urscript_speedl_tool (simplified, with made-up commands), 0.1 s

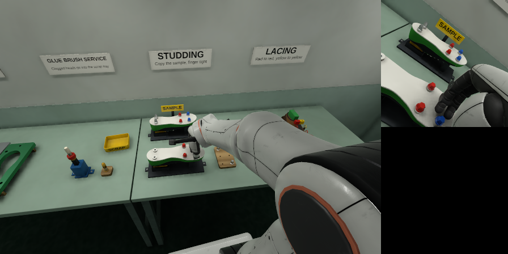R 23 618 517, 1 100 0, -9 0 100, 22, tips 21 45 177, 34 88 178, 9 88 178, -14 57 94, -30 55 84. Base. Camera 761, 0 67 75, 100 0 0

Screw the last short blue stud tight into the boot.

speedl(in_tool([-0.002, 0.001, -0.009, -0.02, 0.01, -0.47]), a=5)
rq_move(215)
set_thumb([0.000, 0.000, 0.000])
set_index([0.000, 0.000, 0.000])
set_middle([0.000, 0.000, 0.000])
set_ring([0.000, 0.000, 0.000])
set_little([0.000, 0.000, 0.000])
set_base([0.000, 0.000, 0.00])
